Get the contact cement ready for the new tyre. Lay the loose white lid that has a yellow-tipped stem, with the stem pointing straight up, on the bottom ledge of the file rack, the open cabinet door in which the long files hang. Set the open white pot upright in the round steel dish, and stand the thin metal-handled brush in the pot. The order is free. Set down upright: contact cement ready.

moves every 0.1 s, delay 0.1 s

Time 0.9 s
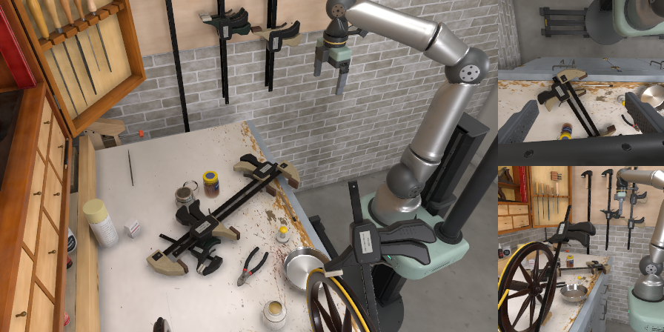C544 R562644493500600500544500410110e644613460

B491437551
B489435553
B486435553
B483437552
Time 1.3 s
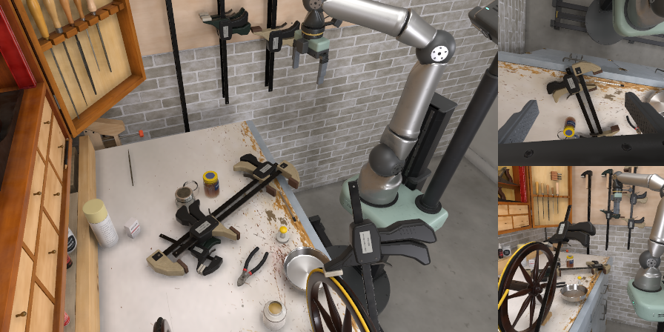C544 R548644507500600500558500418110e634613487

B482441550
B481446547
B481453542
B482460536
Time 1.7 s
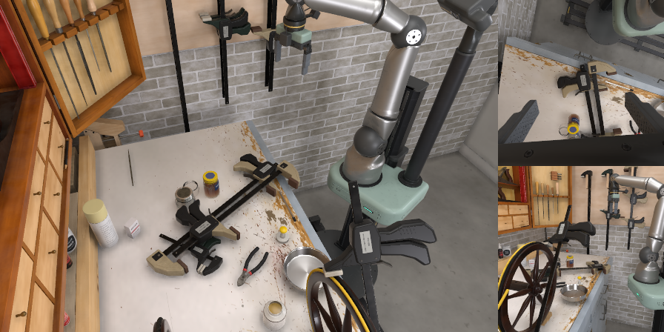C544 R536644520500600500569500428110e624613514

B485468529
B488476522
B492485514
B497494506
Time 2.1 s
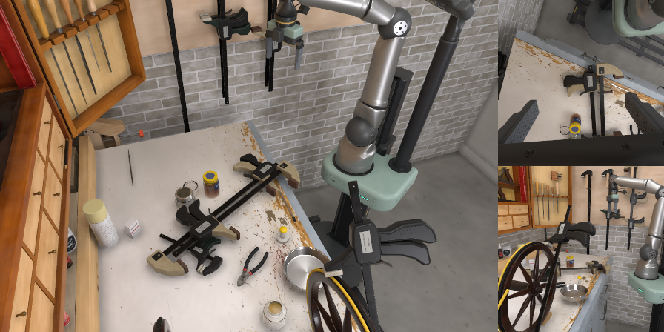C544 R531644527500600500575500434110e618613529

hold
hold
hold
hold
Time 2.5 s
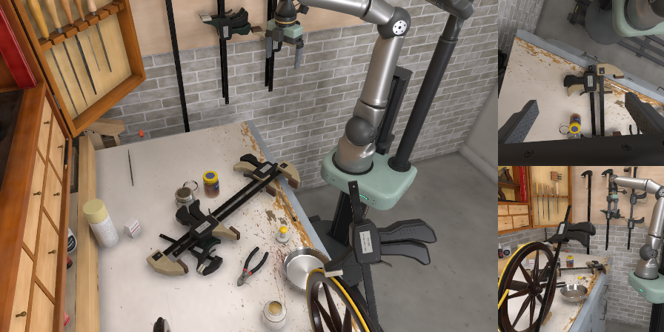C544 R531644527500600500575500434110e617613531

hold
R499506488498498500500
R497514475496495501500
R496520464495493501500
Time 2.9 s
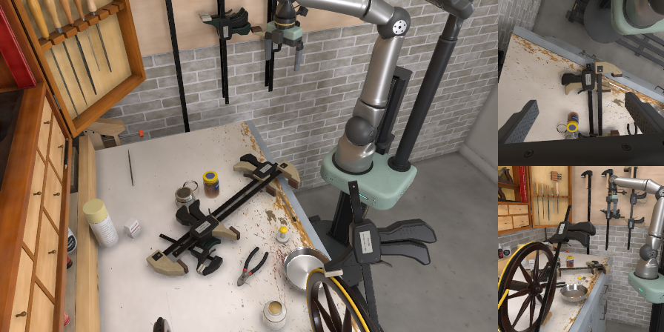C544 R530646524500600498577499436110e617613531

R495523457494492501500
R494524454493491501500
R494525453492491502496
R495525453492491502500
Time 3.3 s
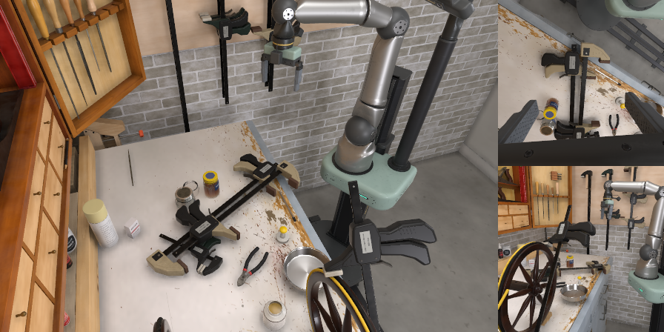C544 R528656505499599489584495447110e616613531

R495524453492491502500
R495524453493491501500
R495525453493491501500
R495525453492491502500
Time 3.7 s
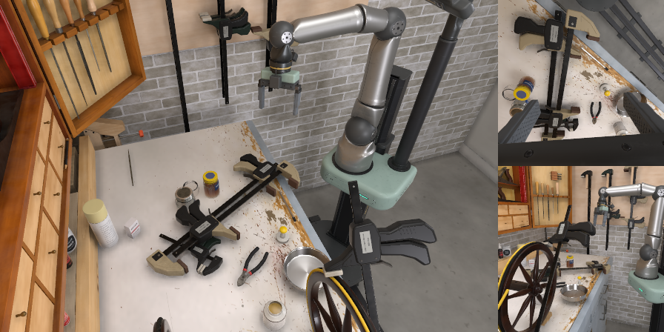C544 R526667484500597478591491459106e613612528

R495525453492492502497
R495524453492492502500
R494524453492491502500
R495525454492491501500
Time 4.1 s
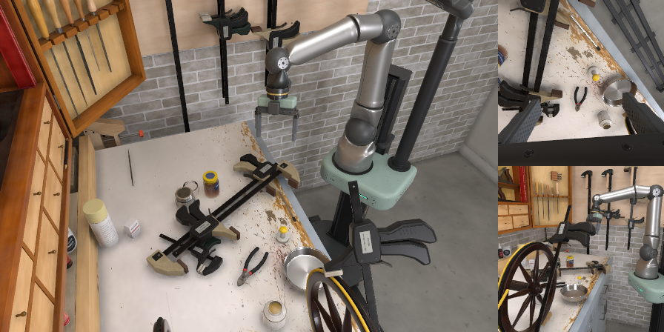C544 R525678463501594467596489473103e606611521

R494525454493491501500
R494524453493491502500
R495524453492491502497
R495524453492491502500
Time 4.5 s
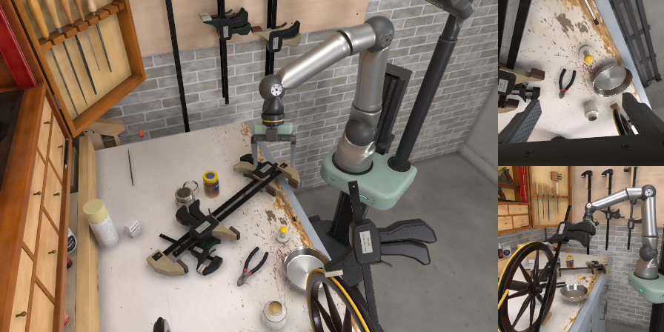C544 R523689443505590457599488487101e598612509

R494524453492491502500
R495524453492491502500
R495524454492491502500
R495524454492491502500
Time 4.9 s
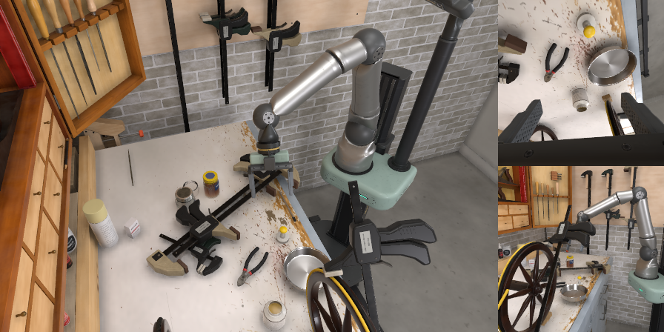C544 R521700422510585449599490503100e589615496

R495524454492492502497
R495524453492492502500
R495524454492491502500
R494524454492491501500
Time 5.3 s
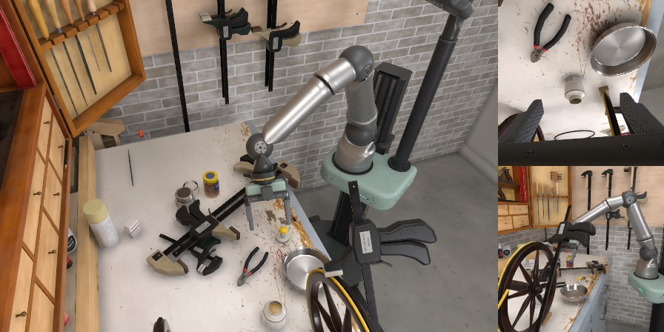C544 R520711402515579441598493516097e579622482

R495524454492491501500e476526469
R495524454493491502500
R496522456493492502500
R496518464493493501500
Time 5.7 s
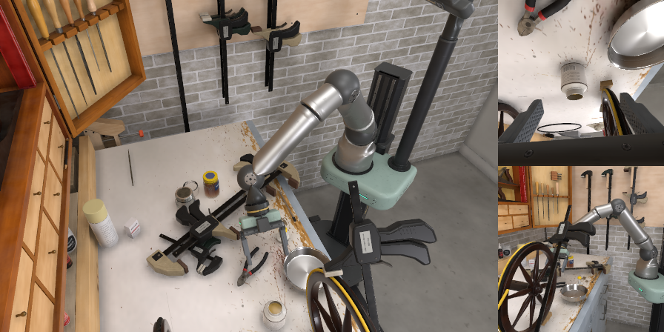C544 R518722382523573436595497530097e569633469

R497513474495495501500
R497507487
R499502496
hold
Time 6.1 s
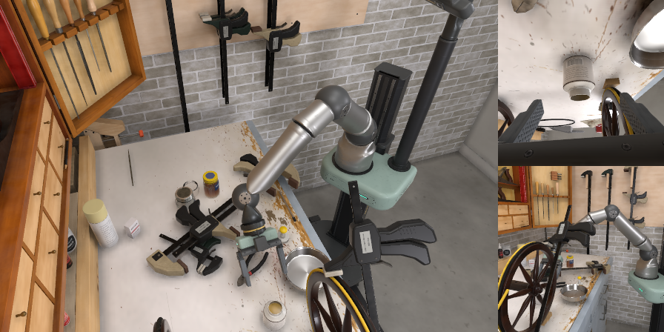C544 R517727372526570433593500536097e563642462

hold
R502508490499500500496
R505517479499500500493
R508525472
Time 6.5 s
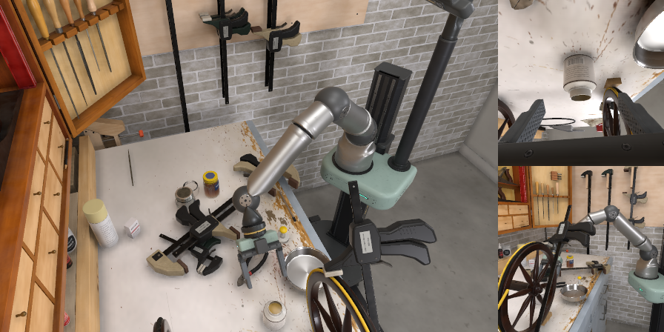C544 R518729369526569433593500536090e562643461

R509527470
R509524474
R507520479
R506516484
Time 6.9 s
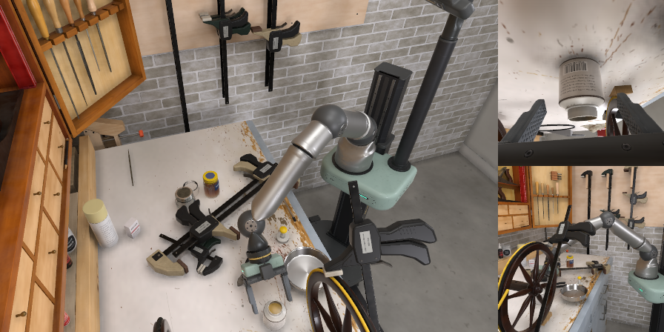C544 R522740358526569433593500536090e560652453

R505514486
R503508492
hold
hold
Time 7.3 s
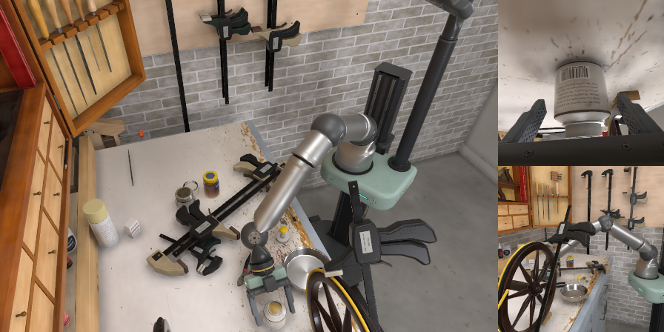C544 R523744353526569433593500536090e560657450

R500500500500500500460
R500500500500500500460
R500500500500500500467
hold
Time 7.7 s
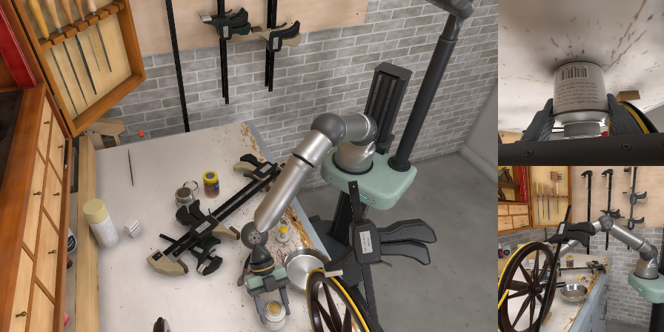C544 R523744353526569433593500536060e560657450

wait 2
R498490506
R496479513e506484509
R498468522e510474515
R503466528500501500500
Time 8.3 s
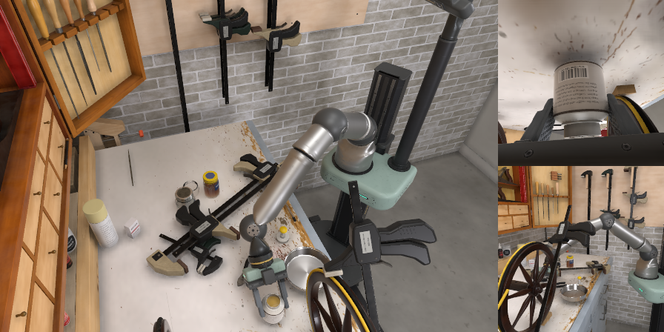C544 R522738357526569433593500536060e561653452

R509470534500503500500
R517478537500504500500
R525486537500505500500
R529491538500505500500
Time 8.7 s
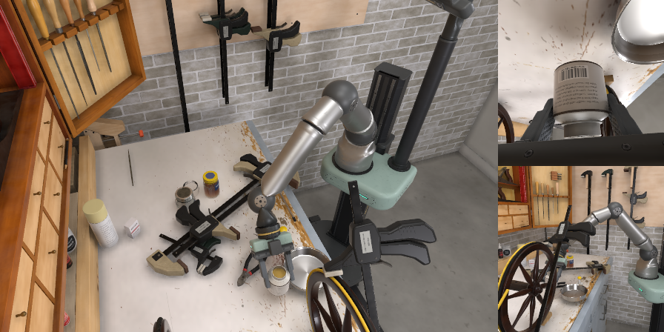C544 R527727372522569431595501531060e567638463

R529494538501505500500
R529495538501506500500
R529495536500506500500
R528495535500505499500
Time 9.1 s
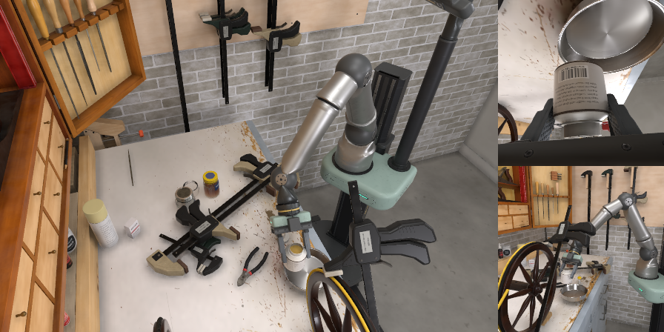C544 R540724389515569429598501522060e577625477

R522497528501504499500
R517498520501503500500
R509499510
R503499503
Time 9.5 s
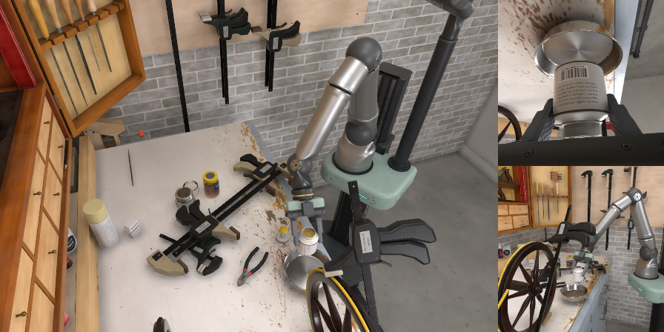C544 R549723400511570429599501516060e585618487

hold
hold
hold
hold
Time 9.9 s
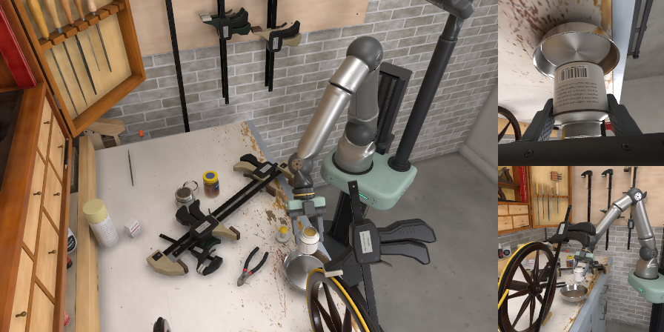C544 R549723400512570429599500516060e586618488

hold
hold
R499499500
hold
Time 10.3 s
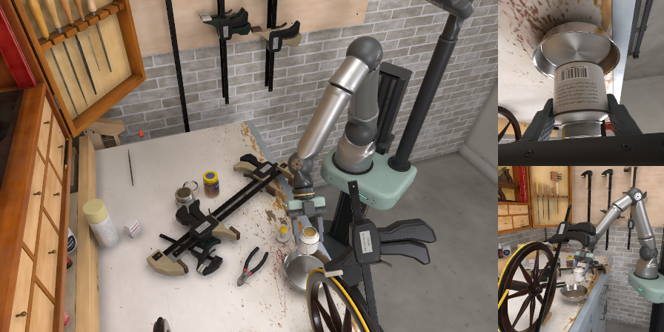C544 R549723400512570429599500516060e586618488

hold
hold
R501506488
R502514477e493510478
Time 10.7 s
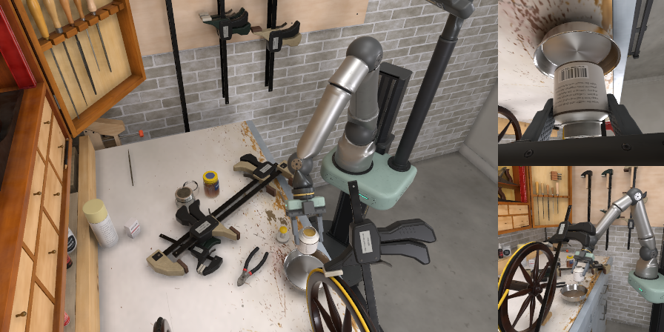C544 R549723399511570429599500516060e586618488

R501523474
R501526477499500500500
R500526486
R501524496
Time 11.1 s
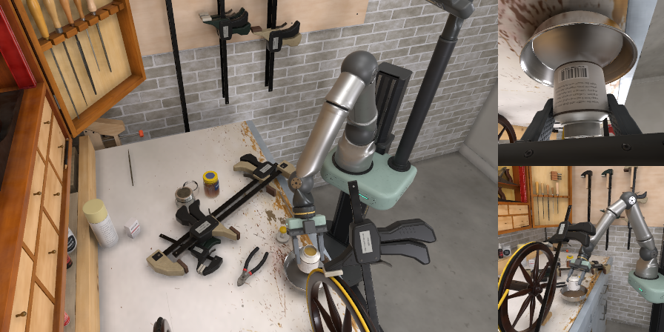C544 R549733389512569429599500517060e581623477

R500518501
R500513501
R500507500
hold
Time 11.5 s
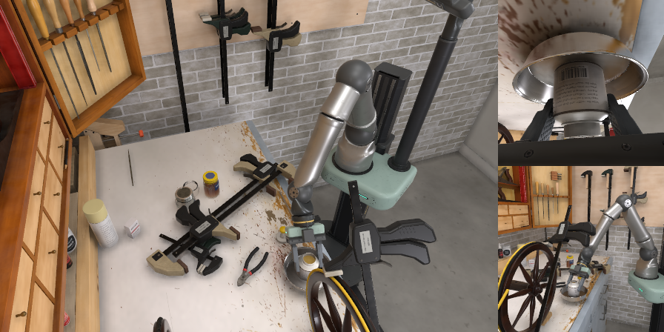C544 R549741388512569429599500517060e577627472

hold
R500501500500500500522
hold
R500500500
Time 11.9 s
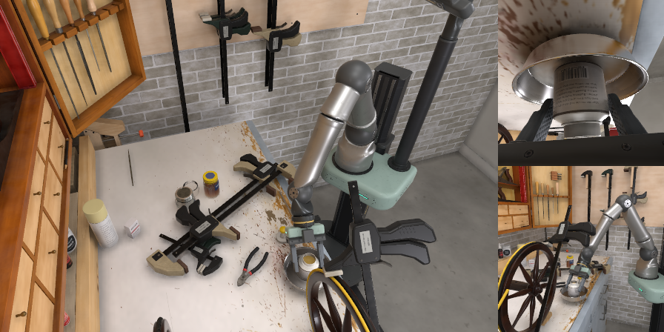C544 R549741388512569429599500517082e577628472

hold
R500493504
R499481509
R497468517500502499500
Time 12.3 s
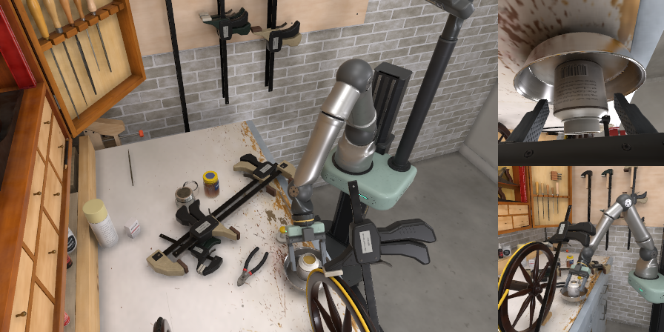C544 R549739390512569429599500517082e577627473

R495459523501504497500
R495465526502510494497
R495480526503518489500
R495493524503522486497
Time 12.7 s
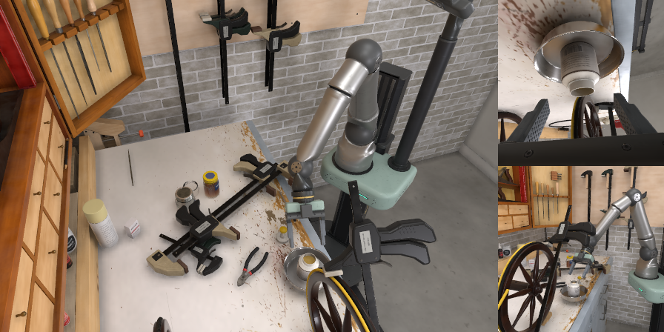C544 R547724400508570429600493504079e585619486

R495500522503523485500
R496502521504524485500
R495502521504524485500
R495502522504524486497
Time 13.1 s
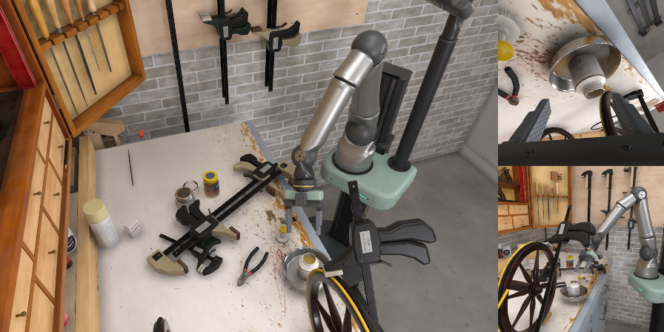C544 R545723409499573431591472469078e590615493

R496503522504524486500
R497503522504524485500
R496503522503524485500
R496503522503524485497
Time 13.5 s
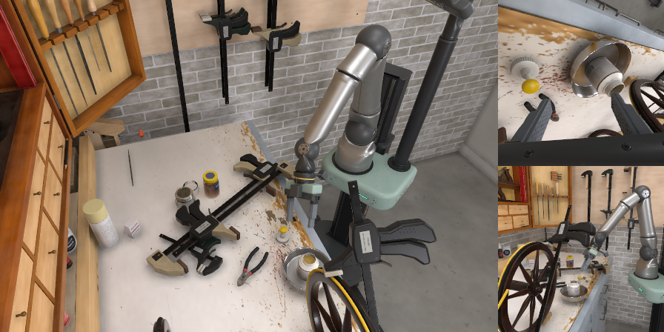C544 R543725419492578438565457437075e593614498

R496503522504524485500
R496502522504524485500
R496502523504524485500
R497503523504524485497
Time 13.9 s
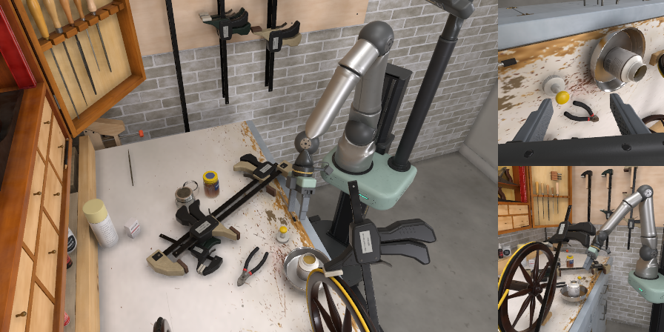C544 R541726429488583446527450418072e596613502

R498503522504524485500
R497503522504524485500
R497503522504525485500
R498502522504525485496
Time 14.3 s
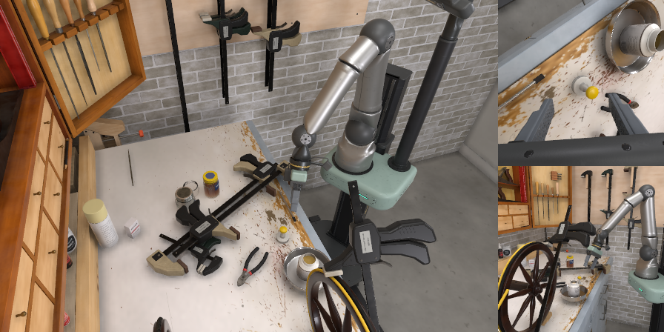C544 R540727439490589455485454412069e598612505

R498502522503524486500
R498502522503524486500
R498503523504524485500
R498502522504524485497
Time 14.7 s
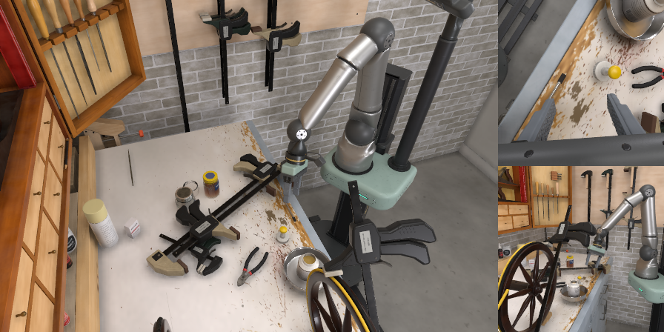C544 R539728449495593463445467424065e598612507

R498502521504524485500
R499502521504524485500
R499502521504524485500
R499502519503521487500
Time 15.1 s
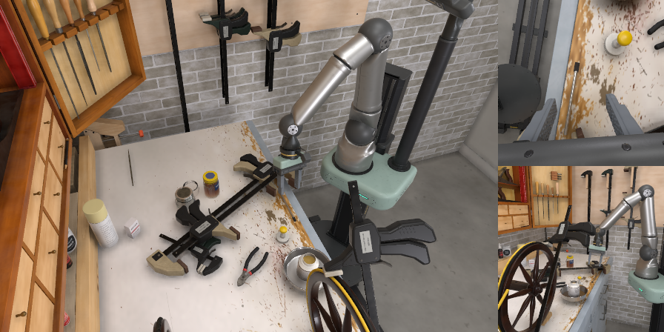C544 R538729459504595469415487449062e596612507

R499501515502516490500
R499501509502510494497
R499501504501504498500
R500500501
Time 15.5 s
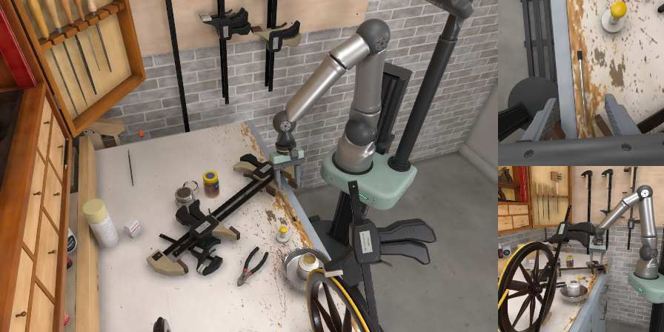C544 R538729464510595471405500467059e594612506

R500500500500500500500
R500500499
hold
hold
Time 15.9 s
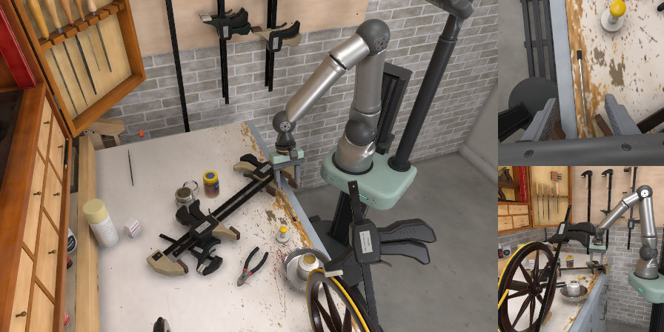C544 R538729464510595471405500468059e594612506

hold
R499511502500500500486
R499522503500500500467
R498529503
R498531504500499500500
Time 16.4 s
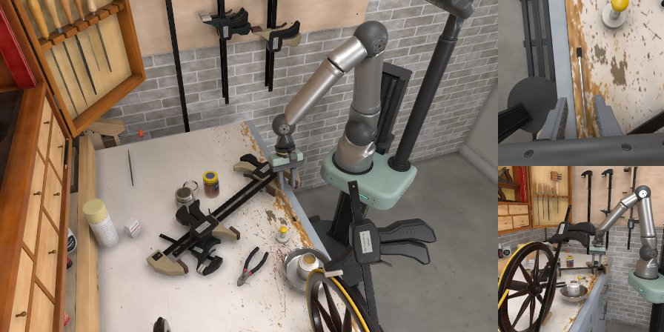C544 R537734465510595471405500468026e591613503

R499528502
R500524500
R501521499
R500519499500500500497e487508486
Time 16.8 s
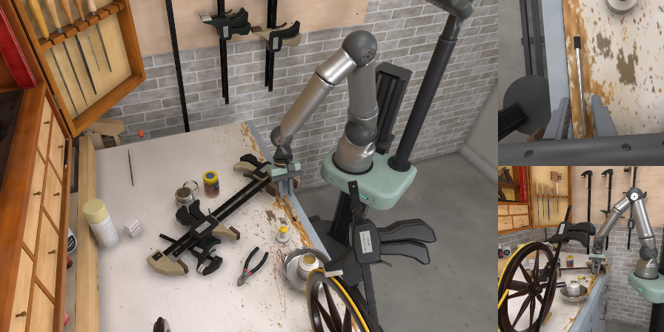C544 R537746466511595471406500467026e582617494

R500514499
R501509499
R500504500
hold
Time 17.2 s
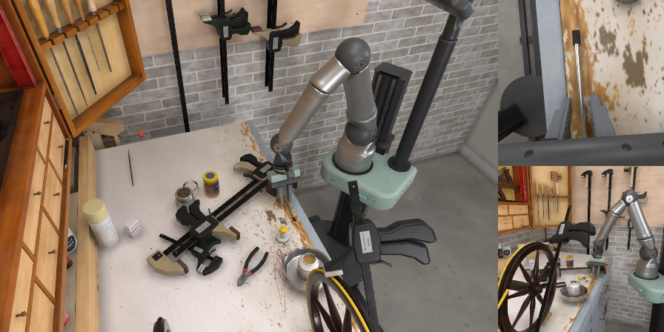C544 R537753465511595471406501467023e578620490

R499501500500500500477
hold
hold
hold
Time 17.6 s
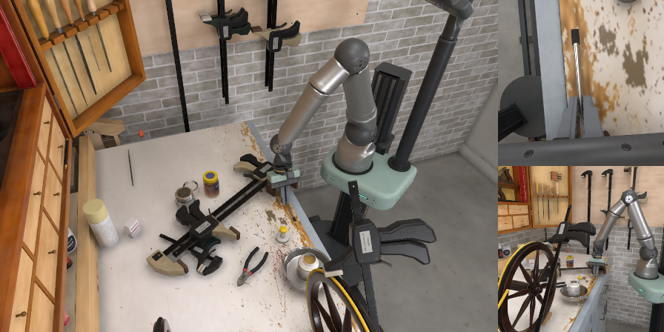C544 R537753465511595471406500467006e577620490

hold
hold
R501488500
R501474499
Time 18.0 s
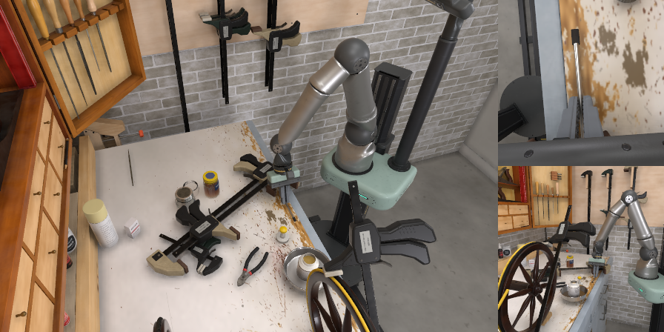C544 R537752465511595471406501467006e577620490

R503462494501497502500
R505459486503493504500
R508463475505488507500
R511470466507485509500
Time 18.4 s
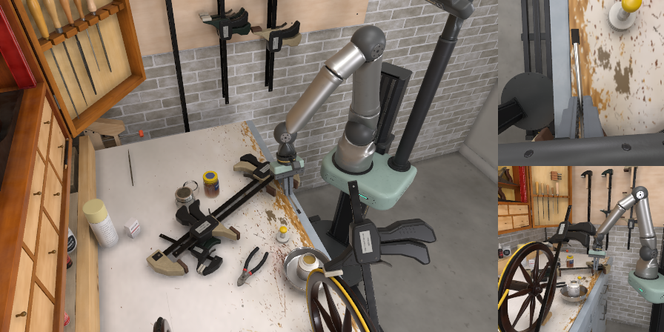C544 R539736461508596474408497460005e590614499

R513476460508482511500
R513480458508481512500
R513481457508481512500
R513481457509481512500
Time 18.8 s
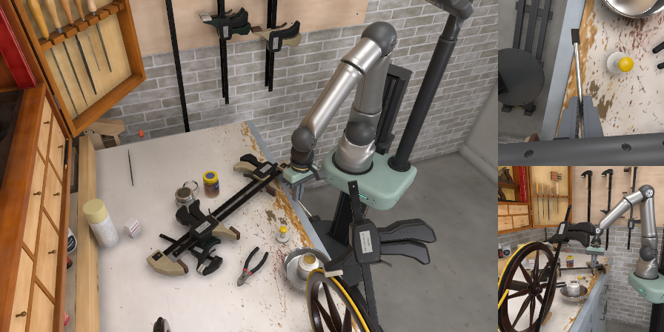C544 R544726443497599487424489436005e598613501

R513481457509481512500
R513481457508481511500
R513481457508481511500
R513481456508480512500
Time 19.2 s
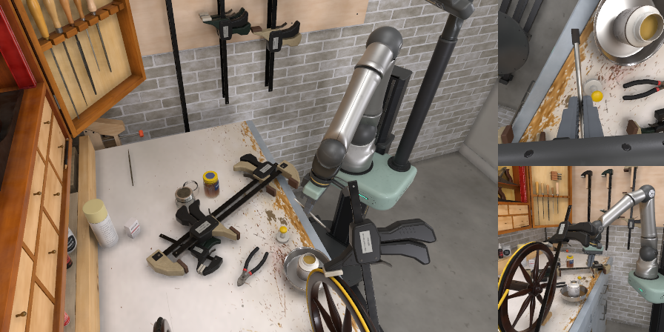C544 R550717424481598497448487415005e601614495

R512481456509480512500
R512480457509481512500
R513480457508481512500
R512481459507482511500
